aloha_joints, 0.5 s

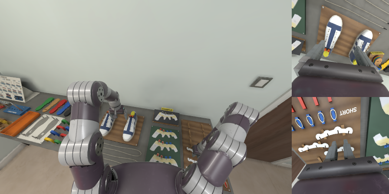R joints 43 58 6 128 -1 -12 -30, 260 -373 54, 0 0 -100, 20 98 0, 23. L joints 4 25 16 100 0 38 -4, 455 214 251, 0 0 -100, 0 100 0, 94. Torso joints 813. Base. Camera 25 1 886, 72 2 -69, 2 -100 0
[0.066, 0.445, 0.287, 1.747, 0.002, 0.663, -0.068, 1.00, 0.748, 1.018, 0.102, 2.233, -0.022, -0.211, -0.525, 0.24, 0.813, 0.000, 0.000, 0.000]

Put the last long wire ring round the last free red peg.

[0.065, 0.446, 0.287, 1.745, 0.001, 0.664, -0.066, 1.00, 1.160, 1.027, 0.090, 2.160, -0.029, -0.132, -0.938, 0.24, 0.813, 0.000, 0.000, 0.000]
